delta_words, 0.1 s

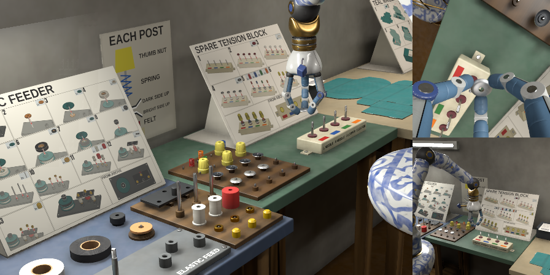R 226 461 1546, 0 100 -1, -75 1 66, 23, tips 0 -20 146, 17 9 147, -17 9 147. Base. Camera 582, -1 32 95, 100 4 0

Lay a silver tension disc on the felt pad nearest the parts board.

R right 21 up 3 away 25 tipaway 0 close 15t500504498i494497497m507498497 B500500500
